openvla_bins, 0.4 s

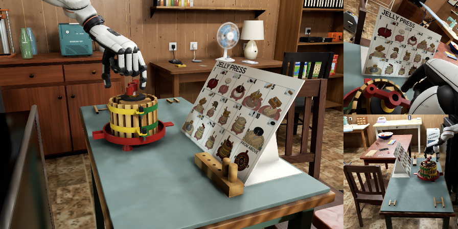R -156 -104 952, 3 94 33, 96 7 -27, 71, tips 21 3 177, 21 129 178, 9 62 105, -14 57 94, -30 55 84. Base. Camera 414, 0 -95 -31

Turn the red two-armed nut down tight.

121 128 128 128 128 128 132 128 128 128 128 128 128 128 128 128 128 128 128 128 128 128 128 128 128
